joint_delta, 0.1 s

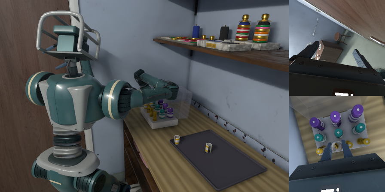R joints 84 37 -81 96 -118 105 108, 534 -228 159, 25 -35 -90, -80 -59 0, 30. L joints 67 -16 0 115 43 110 108, 243 329 451, -49 75 -44, 45 -22 -87, 110. Torso joints 346. Base. Camera -659 -573 667, 88 30 -36, 32 -95 1

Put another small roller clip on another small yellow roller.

R500463500466493495499495 L498500500501500500500500 T501
